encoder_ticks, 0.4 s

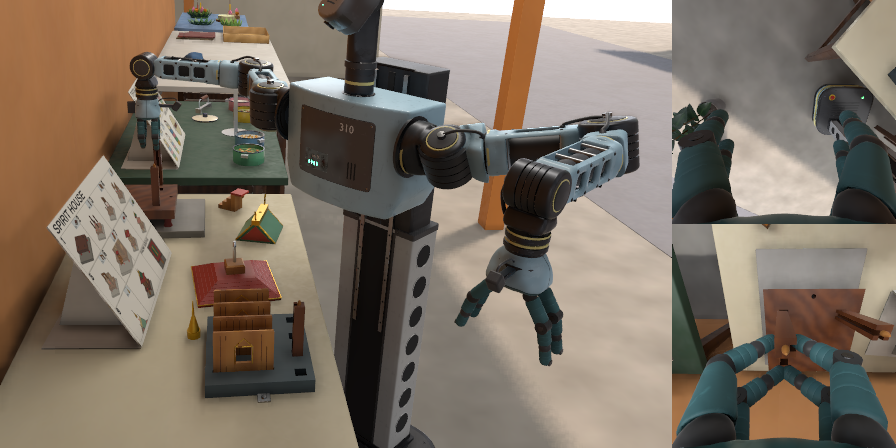R joints 87 131 -87 81 91 -92 -102, 83 -712 952, 0 0 -100, 62 78 0, 12, tips 19 -13 129, 19 14 130, -19 5 126, -19 -5 126. L joints 56 116 -53 114 -75 89 -87, 302 504 1007, 0 0 -100, 0 -100 0, 112, tips 19 66 131, 19 -66 131, -19 -66 131, -19 66 131. Torso joints 666. Base. Camera 1068 800 1500, -71 -58 -40, -65 75 6
3042,3541,1062,2970,3089,1003,889,12,19,-13,129,19,14,130,-19,5,126,-19,-5,126,2681,3367,1446,3346,1199,3062,1055,112,19,66,131,19,-66,131,-19,-66,131,-19,66,131,666,0,0,2048

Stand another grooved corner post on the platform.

3047,3540,1046,2974,3087,1017,882,0,19,14,114,18,-29,95,-19,-27,100,-19,27,100,2680,3367,1446,3346,1199,3062,1055,112,19,66,131,19,-66,131,-19,-66,131,-19,66,131,666,0,0,2048
